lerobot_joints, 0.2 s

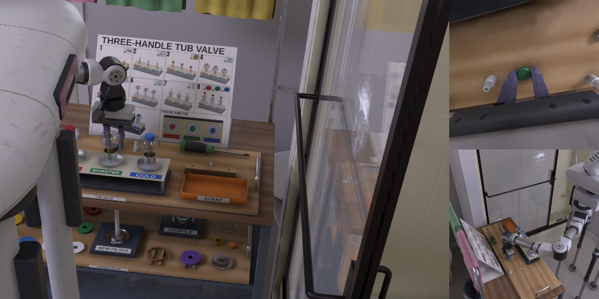R joints -27 87 95 95 94 85 120, 738 -190 870, 0 0 -100, 15 99 0, 26. Torso joints 671. Base. Camera -644 -339 1700, 85 -10 -52, -8 -99 7
{"j1.pos": -26.8, "j2.pos": 86.7, "j3.pos": 95.4, "j4.pos": 95.2, "j5.pos": 93.7, "j6.pos": 85.2, "j7.pos": 119.8, "grip.pos": 24, "t1.pos": 670.9, "forward.pos": 0.0, "left.pos": 0.0, "turn_left.pos": 0.0}

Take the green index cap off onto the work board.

{"j1.pos": -26.8, "j2.pos": 86.7, "j3.pos": 95.5, "j4.pos": 95.2, "j5.pos": 93.7, "j6.pos": 85.1, "j7.pos": 119.8, "grip.pos": 30, "t1.pos": 670.8, "forward.pos": -0.1, "left.pos": 0.0, "turn_left.pos": 0.0}
